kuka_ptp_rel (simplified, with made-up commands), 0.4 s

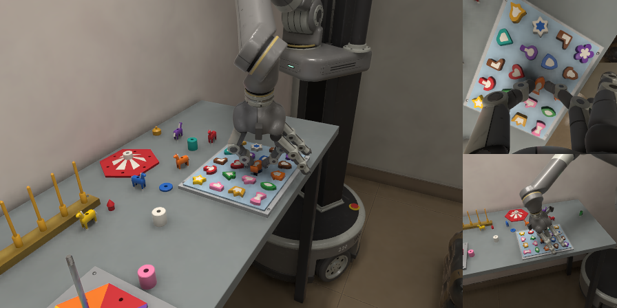R joints -24 58 37 71 -60 91 -110, 506 421 846, -13 -21 -97, -84 55 0, 16, tips 0 -21 176, 30 117 164, 0 18 178, -30 111 168. Torso joints 705. Base. Camera 910 1042 1278, -41 -77 -49, -88 48 -2

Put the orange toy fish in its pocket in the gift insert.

PTP_REL {A1 -0.13, A2 0.50, A3 -0.16, A4 -0.32, A5 0.21, A6 -0.29, A7 0.94}
GRIP(1.3)
